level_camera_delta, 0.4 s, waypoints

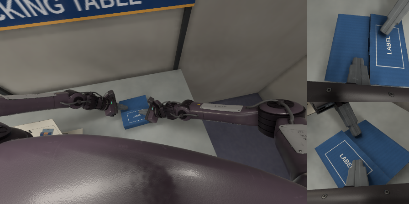R -67 700 307, -73 64 25, 32 0 95, 0. L -163 708 338, 65 74 20, 29 1 -96, 0. Base. Head 12 62. Camera 773, 0 88 47, 100 0 0

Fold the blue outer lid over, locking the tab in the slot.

R499510504500500500501 L500505499499500501500 B500500500
